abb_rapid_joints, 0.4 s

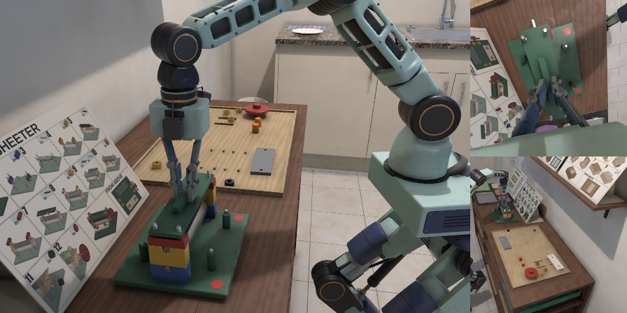R joints 10 38 38 77 -24 72 -44, 584 133 145, 1 -1 -100, -96 29 -1, 13. Torso joints 242. Base. Camera 550 827 548, -8 -90 -44, -100 10 -1
MoveAbsJ [9.8,38.5,38.0,77.1,-24.3,71.9,-44.0], vmax, fine, tool0;
g_MoveTo 13.3;
Set_torso [241.5];
Set_base [0.0,0.0,0.0];

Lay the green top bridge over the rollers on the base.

MoveAbsJ [9.8,38.7,37.9,77.4,-24.4,71.6,-43.9], vmax, fine, tool0;
g_MoveTo 0.0;
Set_base [-0.2,0.1,0.0];
